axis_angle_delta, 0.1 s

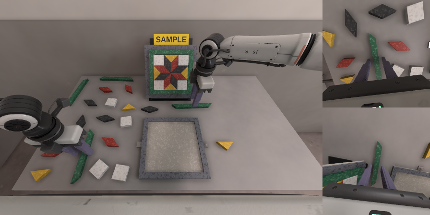R 527 -157 49, 0 0 -100, -100 -5 0, 34. L 293 298 22, 0 0 -100, 3 -100 0, 43. Base. Head 0 53. Camera 144 0 495, 61 0 -79, 0 -100 0

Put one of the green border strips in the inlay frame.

right position: 0.0 0.0 0.0
left position: -0.1 0.0 0.0; rotation: -0.69 -0.60 0.41 0.1; gripper: 0.3
head: -0.1 -0.1
